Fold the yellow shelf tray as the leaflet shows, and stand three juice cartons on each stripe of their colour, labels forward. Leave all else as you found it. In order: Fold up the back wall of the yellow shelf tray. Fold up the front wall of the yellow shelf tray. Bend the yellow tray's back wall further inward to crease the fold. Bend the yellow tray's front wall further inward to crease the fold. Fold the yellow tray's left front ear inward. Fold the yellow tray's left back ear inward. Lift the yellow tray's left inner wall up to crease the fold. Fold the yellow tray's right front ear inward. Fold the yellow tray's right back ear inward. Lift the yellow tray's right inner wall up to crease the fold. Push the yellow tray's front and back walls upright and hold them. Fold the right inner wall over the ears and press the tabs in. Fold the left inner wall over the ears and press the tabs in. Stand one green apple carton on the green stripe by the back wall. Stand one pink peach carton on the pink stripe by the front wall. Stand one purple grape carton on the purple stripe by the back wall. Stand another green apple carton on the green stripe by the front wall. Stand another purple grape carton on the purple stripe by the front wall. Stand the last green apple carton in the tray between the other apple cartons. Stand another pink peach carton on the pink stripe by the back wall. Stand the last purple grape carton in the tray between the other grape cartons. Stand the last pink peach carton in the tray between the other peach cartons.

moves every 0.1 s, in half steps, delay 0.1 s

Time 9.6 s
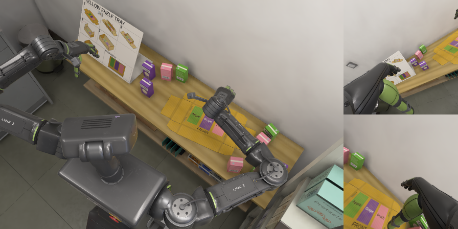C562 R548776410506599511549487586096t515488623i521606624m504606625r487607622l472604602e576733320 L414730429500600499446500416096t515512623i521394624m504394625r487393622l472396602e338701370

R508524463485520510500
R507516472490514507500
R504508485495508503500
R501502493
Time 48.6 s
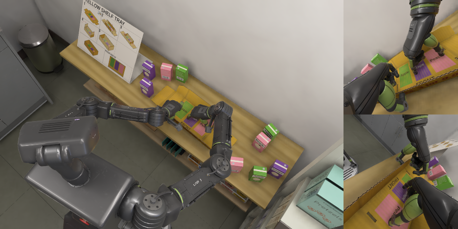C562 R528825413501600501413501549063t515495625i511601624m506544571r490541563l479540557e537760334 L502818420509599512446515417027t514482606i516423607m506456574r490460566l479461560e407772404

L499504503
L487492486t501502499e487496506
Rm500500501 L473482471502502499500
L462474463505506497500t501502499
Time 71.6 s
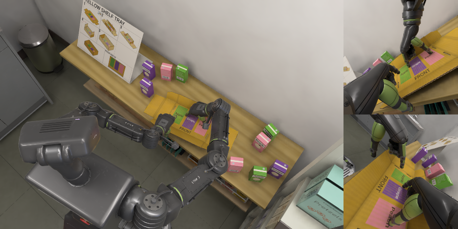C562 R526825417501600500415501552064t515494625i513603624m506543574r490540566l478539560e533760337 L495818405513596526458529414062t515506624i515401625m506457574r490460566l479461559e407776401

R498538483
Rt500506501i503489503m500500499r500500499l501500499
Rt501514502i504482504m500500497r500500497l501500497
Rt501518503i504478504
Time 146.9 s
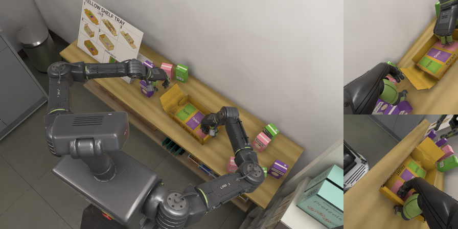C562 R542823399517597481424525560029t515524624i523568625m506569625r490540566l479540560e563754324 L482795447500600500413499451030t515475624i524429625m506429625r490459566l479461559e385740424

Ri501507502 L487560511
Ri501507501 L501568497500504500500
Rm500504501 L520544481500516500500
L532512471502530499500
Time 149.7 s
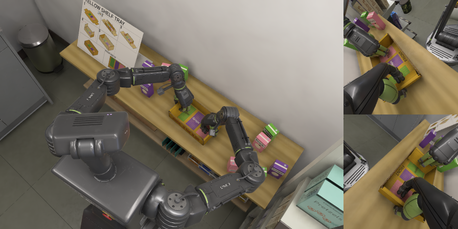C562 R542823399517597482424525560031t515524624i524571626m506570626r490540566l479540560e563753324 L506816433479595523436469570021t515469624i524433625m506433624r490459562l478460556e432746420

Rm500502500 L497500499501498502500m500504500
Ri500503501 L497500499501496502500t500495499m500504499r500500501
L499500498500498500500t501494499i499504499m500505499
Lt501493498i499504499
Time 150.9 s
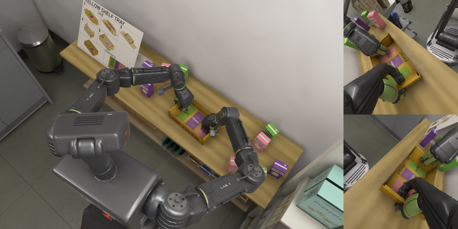C562 R543824398518597481424526560018t516531623i523564624m506563623r490540561l479540556e563753324 L505816432478595523435469569016t515468624i523438624m506437624r490459562l479460556e432746421

Rt500499500i501504501m500503501r500501498l500500498 Lt502481493i500506499m500508497
Rt500499500r500501500l500499500 Lt502480492i499507498m500509496
Ri501503501m500501501r500501502l500499501 Lt502479492r500500499l500500499
Rr500500503l501499502 Lt502478492i499508498m499510496
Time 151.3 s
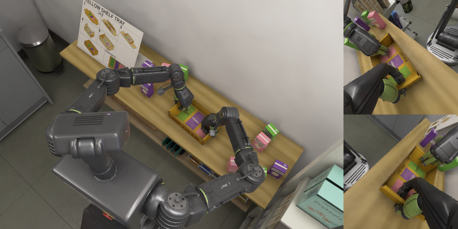C562 R543824398518597481424526560020t516529624i523563624m506565624r490541559l478540554e563753324 L505816432479595523434469569015t515468624i523438625m506437624r490459561l479460555e432746421

Ri501504501r500500503l501500502 Lt503476491
Rl501500502
Rr500500502l500500502 Lt503474489i499509497m500510496r499499499l500499499
Lt503473489
Lt503472488i498510496m500511496
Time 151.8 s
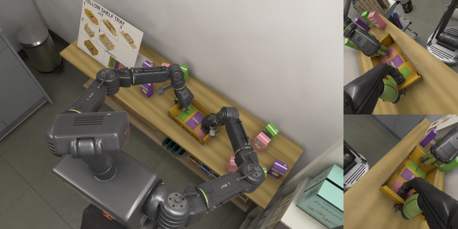C562 R543824398518597481424526560020t516528624i523563624m506564624r490541563l479539557e563753324 L505816432479595523434469569014t516468624i524439625m506438624r490458559l478459554e432746421

Rr500500501 Lt503471487r500500499
hold
Lt504469486i498511496m499512495
Rm500502501l500500501 L498502496500500500500
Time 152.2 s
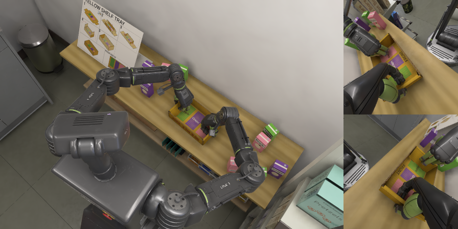C562 R543824398518597481424526560020t516528624i523563624m506564624r490541564l479539558e563753324 L505816432479595523434469569013t516467624i523439625m506438624r490458558l478459553e432746421

L499510498491496495500t504469486m500513495r500499499l500500499
L496518502480492490500t504472488i499509497m500511496r500499498l500499498
L495524503473492491500t503474489i500507498m500508497
Rt500500501 L495532503473496495500t502477491i499508497
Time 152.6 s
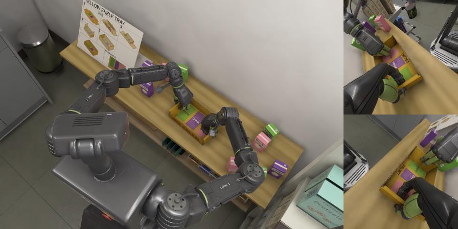C562 R543824398518597481424526560022t515528624i523564624m506564624r490541564l478539559e563753324 L506816433484598512430480569011t515466623i523441624m506440623r490457557l478458552e431748420

L496538502480498501500t502479492i499507497r500500499
Rt500501500 L496542500489498505500t502480493
L493542499494500510500t502480493i499505499m500507498
L490542498495500509500t502480493m500506498
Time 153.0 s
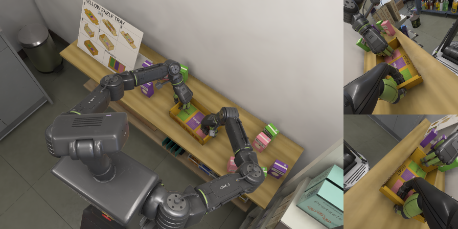C562 R542824398518597481424526560023t515527625i524564624m506564624r490541564l478539559e563754324 L506818433484599499429490570011t515468624i523443622m506440623r490457556l478458551e436751417

L489540501
L491534500
L491526500499500503500i500504499m499504499
Lt501481494
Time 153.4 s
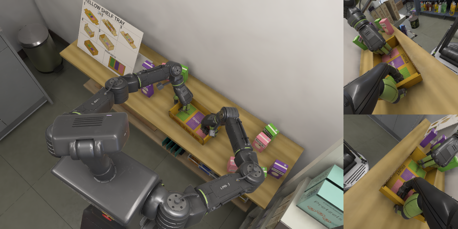C562 R542824398518597481424525560023t515527624i524565624m506565625r490541564l478539559e563754324 L506821433482598497430489570010t516467623i523442623m507441622r490457555l478458551e440752414

hold
L491526500501498502500
hold
hold
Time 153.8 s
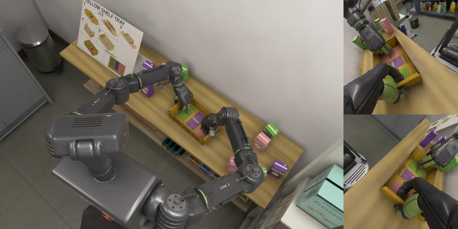C562 R542824398518597481424525560023t515527624i524565624m506565625r490541564l478539559e563754324 L506821433482598498430489570010t516467624i523442623m506441622r490457555l478458551e441752414

L491532500t502477491i499506498m500506498
L491536500t504465483i498512495m499512495
L489538501t504463481i498513494m499513494
Lt504462481
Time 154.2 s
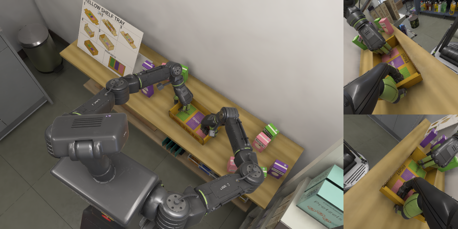C562 R542824398518597481424525560023t515527624i524565624m506565625r490541564l478539559e563754324 L506822433482598498430488570008t517467623i523445622m506444622r490457554l478458551e442752414

Li498511496
hold
hold
L489540501t503465483i498509496m500509496
L489542501t502473489i499506498m500506498r500500501
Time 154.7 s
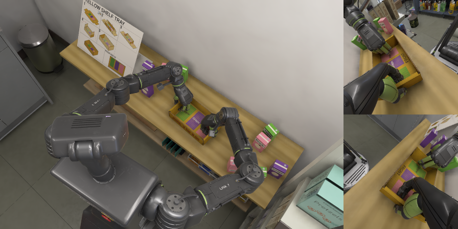C562 R542824398518597481424525560023t515527624i524565624m506565625r490541564l478539559e563754324 L506822433481598499430488571007t517466623i523445623m505444621r490457554l478458551e442752414

Lt501479492i500502499m500503499
L489542501t500483494i500501500m500501500
Lt500485496i500499501m500499501
Lt499487496i500498501
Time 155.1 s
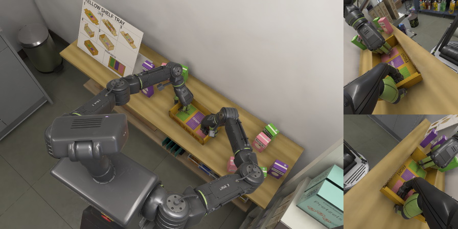C562 R542824398518597481424525560023t515527624i524565624m506565625r490541564l478539559e563754324 L506822433482598500430487571008t517468623i523445623m506445621r491457553l478458551e443752413

Lt499488497m500498502r499500503
Lt499488497i500498500m500498501
L485532501t499485496i500501500m500499500r499500505
Rt500498500i500504501m500504501 L486520498t501471489i499507498m500506497r499500506l501501501
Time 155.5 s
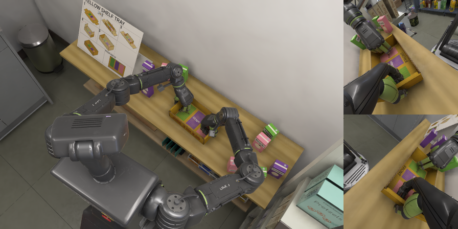C562 R542824398518597481424525560023t515528624i524565624m506565625r490541564l478539559e563754324 L507824433482598501430487570013t517471624i523443623m506442623r490457551l478458551e442753413

Rt500497500i500505501m500505501r500500502l501500501 L485508496t502465485i499510496m500509495r499500505l501500500
Rt500497500i500506501m500506501 L488504497t503460481i498510495m499510495
Ri501507501m501506501r500499501 Lt503458478i498511494m499509495r500500503
Rm501506501 Li498511495
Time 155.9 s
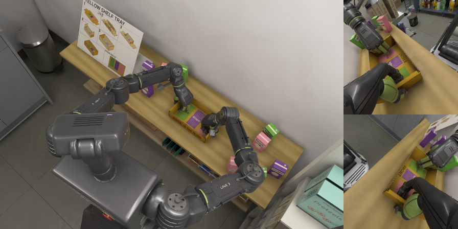C562 R543824399517597481424525560026t515525624i523566624m506566624r490541566l479539559e563754324 L506823433481598500431486571007t517469624i522446622m505447621r490457553l478458551e441753414

R497498499500500500500i501507502m501506502 L497498499500500500500
Ri501507502m500506502
Ri501507502m500505502 Lt503461479
Lt502464480i498512494
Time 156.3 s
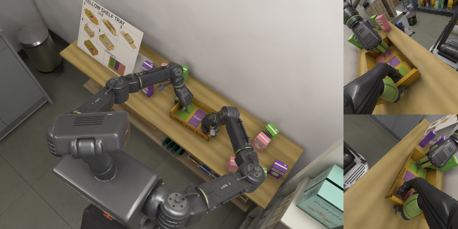C562 R543823399517597481424525560030t515525624i523569625m506570625r490540566l479539560e563753324 L506823434480598502432484571003t518465623i522446623m505448621r490457554l478458551e441752414

Ri501505501
Rm500502501
L496498495493496499500
Ri501504500 L492500493488492497500
L492502493m500507496
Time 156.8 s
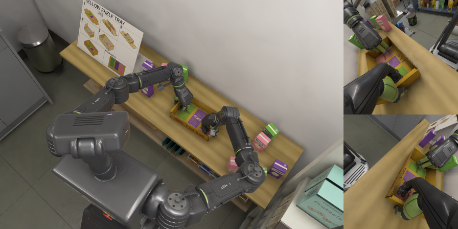C562 R543823399517597482424525560031t515525624i524570626m506571626r490540566l479539560e564753324 L506823434480598501431485571003t518466623i521446623m505448621r490457554l478458551e441752414

Ri501503500m501501500 L491502495493494499500t502463480
Lr499500502
Ri501501500m501500500
L495502498t501464481m501506497
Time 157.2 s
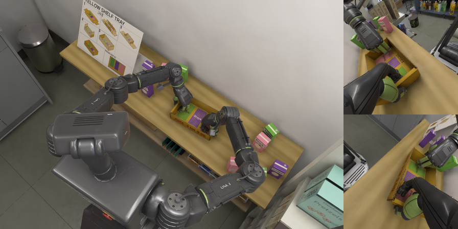C562 R543823399517597482424525560032t515524624i524571625m507571625r490540566l479539560e564753324 L505823433481598498430487570003t518466624i521446623m505449620r490457554l478458551e439753415

L495510498t500468484i500510495m501504498
Ri500501500m499500500 L494520496t499471487i500508497m500502499
L492522497
Ri500500501 L492522497t502463480i498510495m499506496
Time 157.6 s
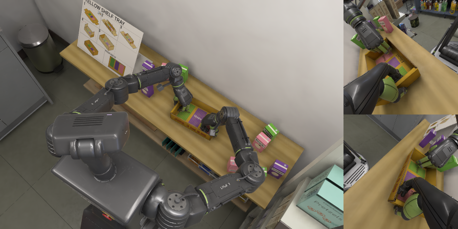C562 R543823399517597482424525560032t515524624i524571625m507570625r490540566l479539560e563753324 L506823433481598498429488570004t518466624i523447622m506449620r490457553l478458551e440753414

Lt503462480
Rm500499500 L492522497
Ri500500501 Lt502462479
Ri500501500
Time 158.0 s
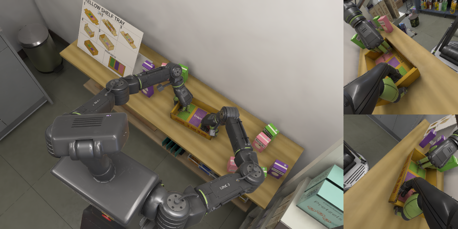C562 R543823399517597482424525560032t514523624i524569626m506570625r490540566l479539560e563753324 L506824433481598499429487570003t519466624i522447622m505449620r490457553l478458551e441753413

Rt501502500
Rt502500500i500503499m500502500 Lt501465483i499509496r500500502
R500498500t502488500i500514499m500512500 L494514496t500483494i499504498m500502499r500500501
R500492500500500500500t502486500i500517499 L496506495496496497500t500501500i500499500m500499500
R503484501t500490500i500516500m500511500 L497498495t500503500i500498500m500498500
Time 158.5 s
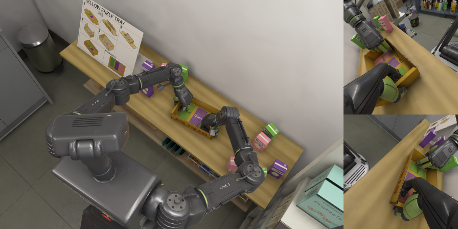C562 R543823399517597481424525560043t516518624i524576625m506575625r490540566l479539560e563753324 L506823433481598499429487569004t519466624i522446623m505449620r491457553l478458551e442753413

R504476500t499497500i500509500m500507500 L497492495t500505500i500496500m500496500
R505466502t499501500i500499500m500502500 L499478494t498513500i501484502m500485503r500502504l500501501
R508460503i500494500m500499500 L497464495t496523500i501472502m500475505r500503504l500500503
R510442506 L496440497t497517500i501480502m501478504r500501505l500501504
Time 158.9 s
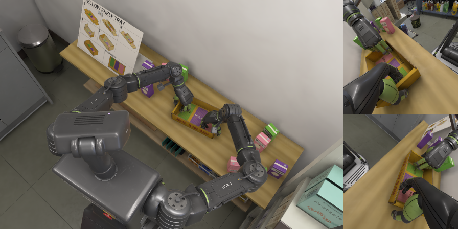C562 R544818400517597482424525560058t515512624i524586625m506583625r490540566l479539560e565751323 L507821432482598497428489569024t518476624i523435624m504439622r491458556l478459552e438753415

R514420511502502499500 L497416499t498508500m501486502r500501508l501503504
R521414507507512505500 L491410504501486497500m501494501l501502505e454460529
R531422500516526510500 L483424506503468492500e424468535
R537432493521536512500 L477438507505454488500i500499500r499500502l500500502
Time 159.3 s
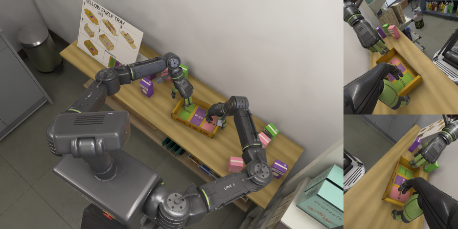C562 R549802401513598485428520566055t515512624i524582625m506582625r490540566l479539560e567745322 L506804433484599497423489563053t516488624i523419625m506420625r491460564l479461557e431746421

R535442490523540515500 L472450507505448487500t499500500m501499500l500500502
R528456489519534515500e518490447 L472456507504448485500r500500501l500500501
R519470493513522509500 L475460508505450487500
R510484497508512503500 L478466506505458488500
